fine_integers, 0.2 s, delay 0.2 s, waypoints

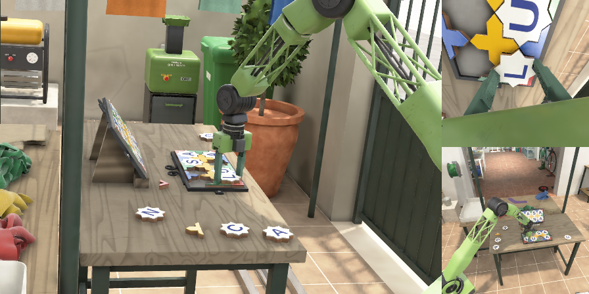R 896 -110 27, 0 0 -100, -30 -95 0, 68. Base. Camera -202 1450 699, 56 -77 -29, -79 -61 9
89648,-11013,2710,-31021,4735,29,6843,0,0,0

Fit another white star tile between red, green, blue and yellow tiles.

89660,-11007,2753,-31015,4884,2,7391,-40,10,-2
